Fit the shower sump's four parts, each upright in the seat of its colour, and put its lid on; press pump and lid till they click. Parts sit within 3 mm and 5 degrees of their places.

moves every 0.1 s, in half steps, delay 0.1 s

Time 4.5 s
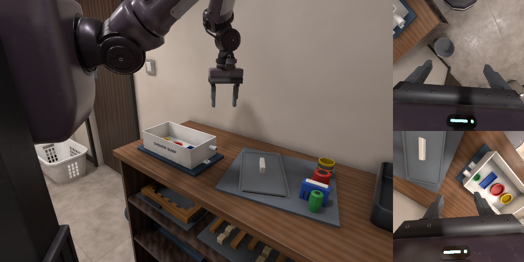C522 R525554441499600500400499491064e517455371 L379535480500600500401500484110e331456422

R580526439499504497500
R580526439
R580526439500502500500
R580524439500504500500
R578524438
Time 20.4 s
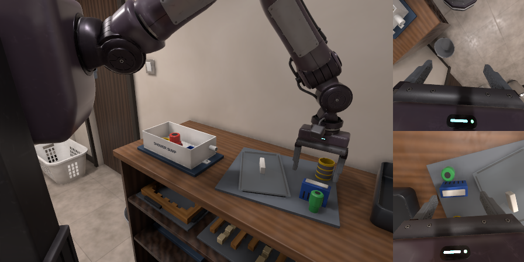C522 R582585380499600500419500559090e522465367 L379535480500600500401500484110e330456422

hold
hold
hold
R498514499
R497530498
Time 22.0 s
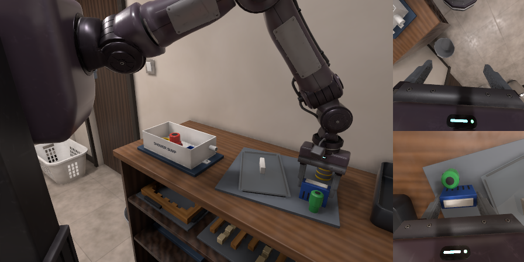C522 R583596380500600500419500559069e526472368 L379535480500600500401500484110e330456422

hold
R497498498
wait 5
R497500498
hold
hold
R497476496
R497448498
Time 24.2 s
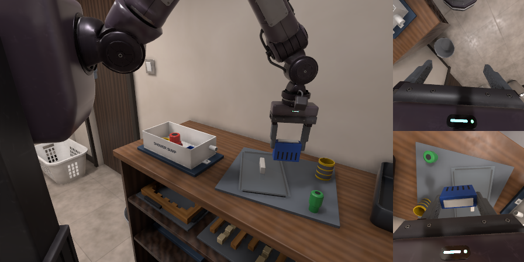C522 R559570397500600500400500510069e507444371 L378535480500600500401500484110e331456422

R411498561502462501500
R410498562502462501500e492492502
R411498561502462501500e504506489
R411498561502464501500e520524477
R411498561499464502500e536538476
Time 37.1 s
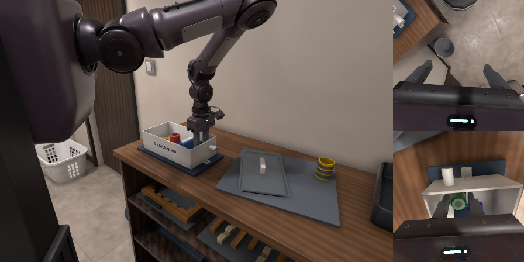C522 R503595442500600500436500423038e529478391 L378535480500600500401500484110e331456422

R498474499
R499450497
R503434495
R513432493500502500528
R538448485500504500500
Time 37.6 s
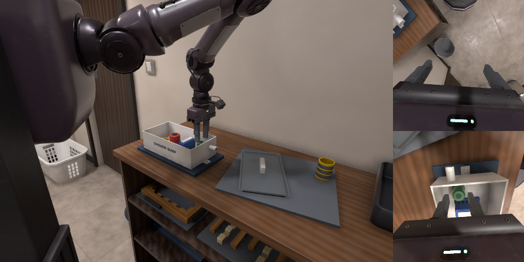C522 R504582442501600500435500424038e526469385 L378535480500600500401500484110e331456422

R566470475500504500500
R585486470500504500500
R595496466500504500500
R597498465500504500500
R597498465500504500500
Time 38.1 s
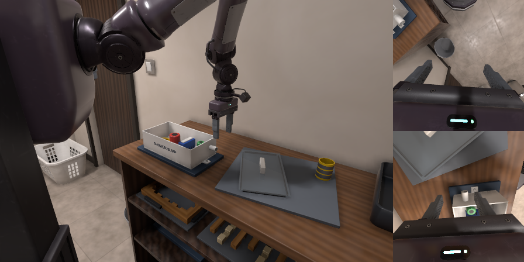C522 R528578434500600500432500426066e521460376 L379535480500600500401500484110e331456422

R597498465500504500500
R596498464500506500500
R596498464
R597498465501504498500
R597498465499506497500
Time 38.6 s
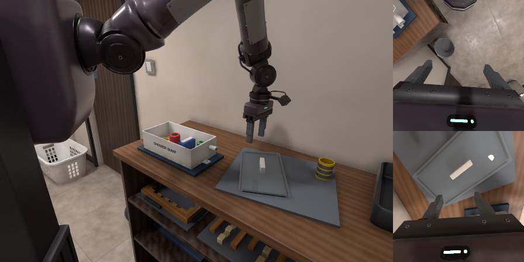C522 R555578425500600500429500429066e521460376 L379535480500600500401500484110e331456422

R597498465
R597500465500504500500
R596502464500506500500
R596506464
R595512466501504498500
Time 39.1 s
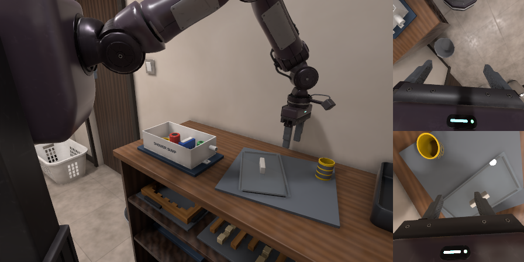C522 R583579416499600499426499432066e525468382 L379535480500600500401500484110e330456422

R594518467501506498500
R586522468
R567520473501504498500
R545514481
R521504491
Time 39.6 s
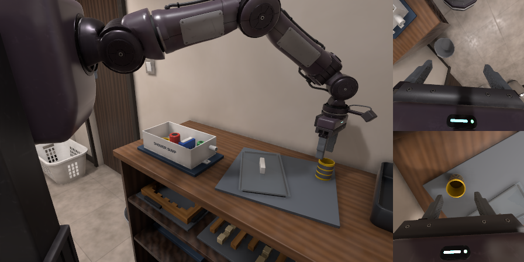C522 R603584409499600500424499435066e530482389 L379535480500600500401500484110e330456422

hold
hold
hold
hold
hold
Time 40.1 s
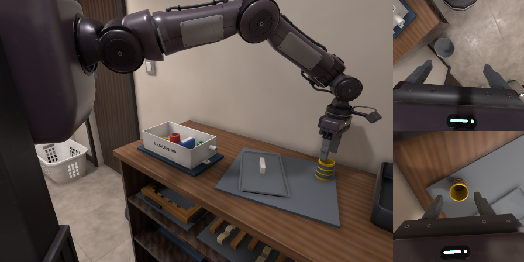C522 R605585409500600500424500435066e531485390 L378535480500600500401500484110e330456422

R497500496
hold
hold
hold
R497512496
R497526496
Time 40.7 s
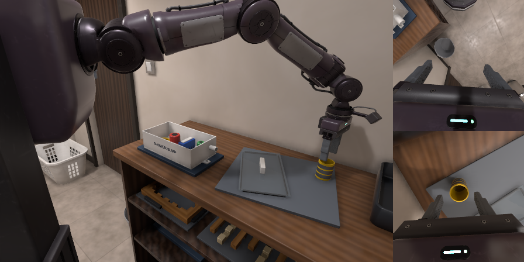C522 R605585409500600500424500435066e531486390 L378535480500600500401500484110e330456422

R497534496
R496534495500500500494
R495530497
R497522498
hold
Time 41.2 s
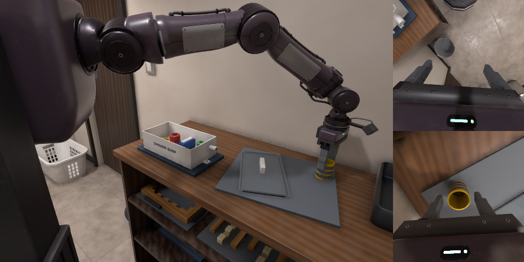C522 R605594409500600500424500435060e532493391 L379535480500600500401500484110e330456422

R497500496501500498494
hold
R497498496500500500494
hold
R497498498500500500494
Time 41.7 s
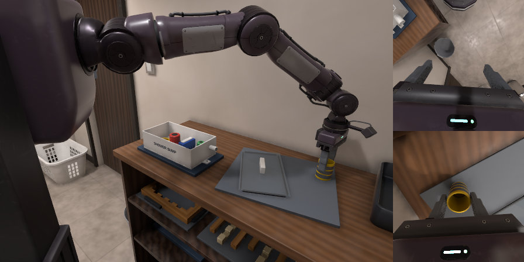C522 R605595409500600500424500435048e532493391 L378535480500600500401500484110e330456422

R497498498
R497498496500500500494
hold
hold
hold
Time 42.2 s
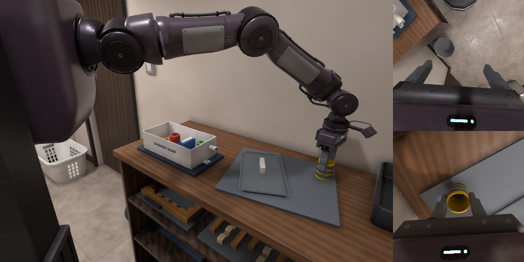C522 R605595409500600500424500435044e532493391 L378535480500600500401500484110e330456422

hold
hold
R496498495
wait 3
R497474496
R497446496
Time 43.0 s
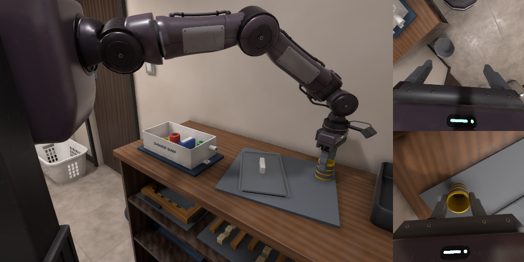C522 R605594409500600500424500435044e531491390 L379535480500600500401500484110e330457422

R496418495
R487404499
R463408509
R437426522
R418454532
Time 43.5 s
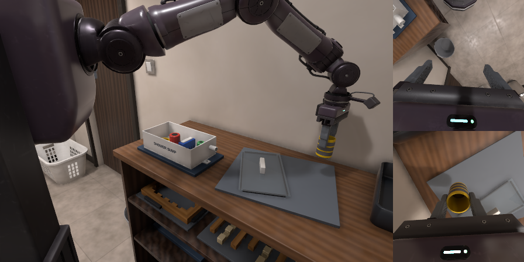C522 R598571411501600500424500435044e527471385 L378535480500600500401500484110e330456422

R405482539e476446477
R400496540e478458478
R400498540e481468480
R400500540
R400498540
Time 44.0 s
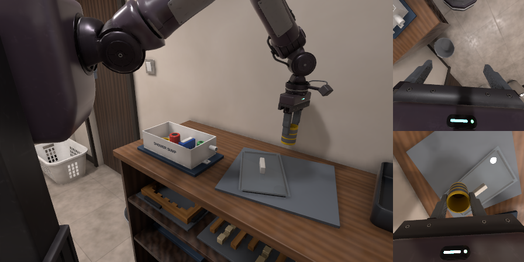C522 R571569423501600500424500435044e520459378 L378535480500600500401500484110e330456422

R398498539
R401498539
R401498539
R400498540
R400498540
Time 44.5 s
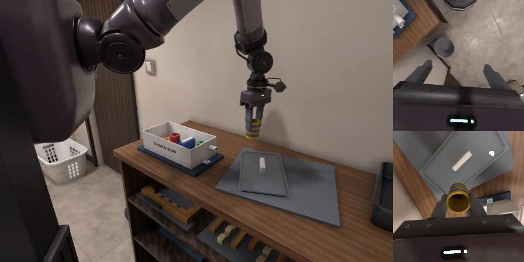C522 R543569435500600500424500435044e519457375 L378535480500600500401500484110e330456422

R400500540
R400498540
R400498540
R401498539e515524538
R401500539e517530548
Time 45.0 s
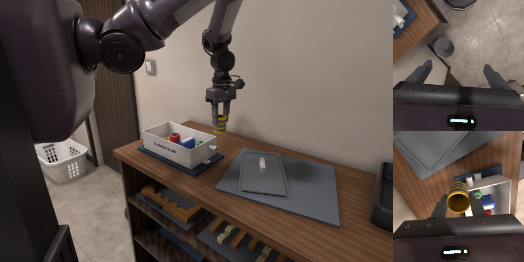C522 R518569445500600500424500435044e521460379 L378535480500600500401500484110e331456422

R400498540
R402498540
R412498536
R421498531e505538565
R425496532503502499500e479490571
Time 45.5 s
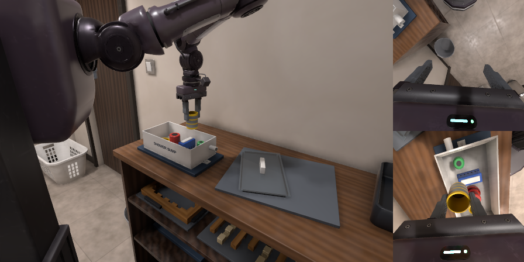C522 R492569456500600499424500435044e526472394 L378535480500600500401500484110e331456422

R416496536e454458582
R406498537502498501500e448464585
R410498535e447474578
R423502531
R442514523
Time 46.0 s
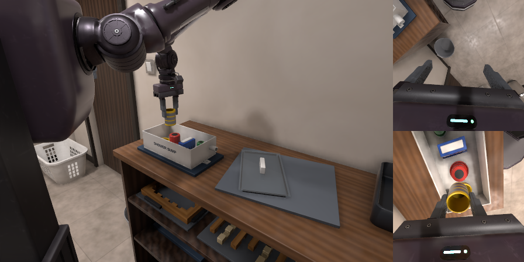C522 R467570467501600500423501436044e512464419 L378535480500600500401500484110e330456422

R461530513
R481546505
R493554501
R498552499
R498540499500500500500
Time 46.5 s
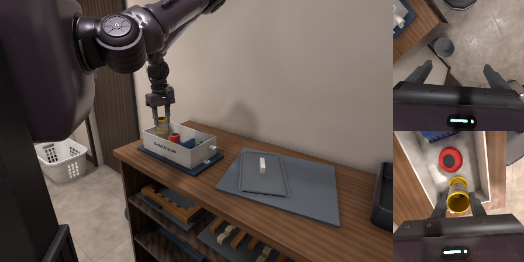C522 R462583469500600500423500436044e506468428 L379535480500600500401500484110e331456422

R499520497
hold
hold
hold
hold
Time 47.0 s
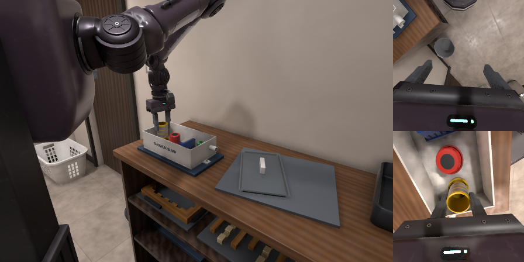C522 R462585469500600500423500436044e506469430 L378535480500600500401500484110e330456422

hold
R500498500
R499498502
hold
hold
R498508495500500500490
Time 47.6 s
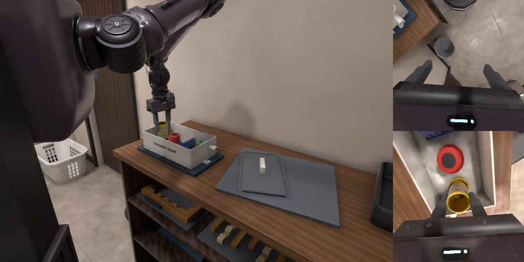C522 R462585469500600500423500436044e506469430 L378535480500600500401500484110e330456422

R497516494
R497518496
R498516499
R498516499
R499516497
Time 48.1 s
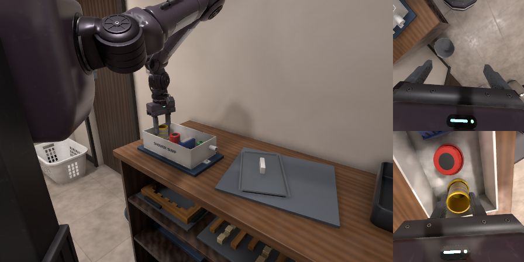C522 R462590469500600500423500436044e505471432 L378535480500600500401500484110e330456422

R499514497
R497512496500500500511
R497506496
R499500497
R499500497
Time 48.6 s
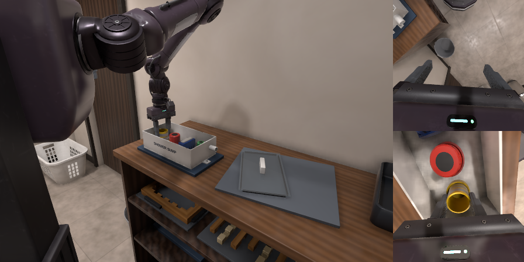C522 R462593469500600500423500436049e504472434 L379535480500600500401500484110e330456422

hold
hold
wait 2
R499474497
R500450496
R504436493500506500500
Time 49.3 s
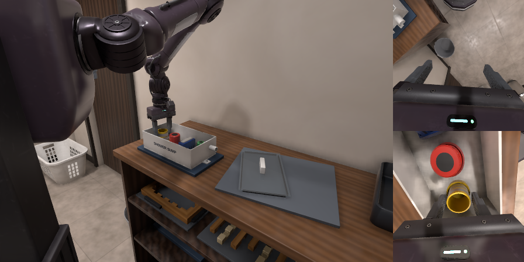C522 R462590469500600500424500436055e505470431 L378535480500600500401500484110e330456422

R517436486500514500481
R541454475500520500500
R565476461500522500500
R578490454501522498500
R582496452501522498500
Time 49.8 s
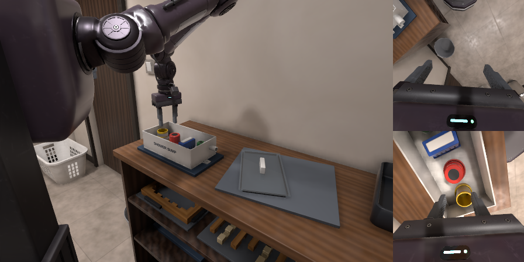C522 R473578463499600500414500449038e520472413 L378535480500600500401500484110e331456422

R573498456498518499500
R558500461498514499500e525522443
R551498466499514497500e504474456
R560496462499516497500e490442456
R576498453501518498500e482432446
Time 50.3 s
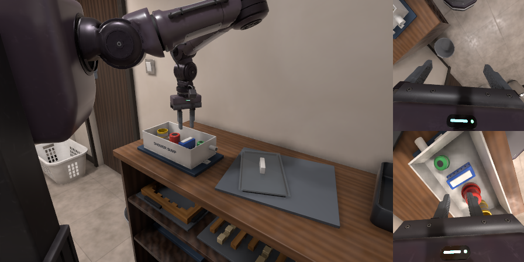C522 R491578453500600500407500463036e526472395 L379535480500600500401500484110e330456422

R589498447501522498500e479438443
R594498442500524500500
R593500444500524500500
R589500447500524500500
R587500446500522500500
